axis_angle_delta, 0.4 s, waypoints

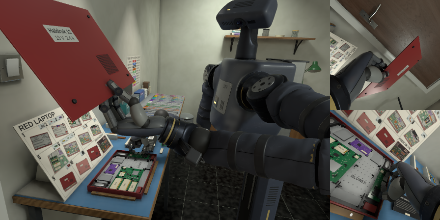R 437 -171 24, 1 1 -100, 97 -26 0, 17, tips 17 24 107, 17 67 108, 6 45 63, -10 43 56, -22 41 51. L 482 321 443, 49 -14 86, -86 3 50, 0, tips 14 -41 124, 21 -54 125, 2 -50 125, -12 -48 118, -28 -53 108. Base. Camera 416 723 522, -11 -95 -29, -99 10 4

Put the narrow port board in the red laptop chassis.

right position: 0.0 0.0 -0.2; rotation: 1.00 -0.04 0.01 3.1; gripper: 0.2; thumb: -0.1 0.5 -0.3; index: 0.1 -0.7 -0.3; middle: 0.0 0.0 0.0; ring: 0.0 0.0 0.0; little: 0.0 0.0 0.0
left position: 0.0 -0.1 0.0; rotation: -0.24 0.47 0.85 0.9; thumb: 0.0 -3.8 -2.3; index: -0.1 2.3 -1.2; middle: 0.3 1.3 -0.8; ring: 0.0 0.2 -0.1
base: 0.0 0.0 0.0
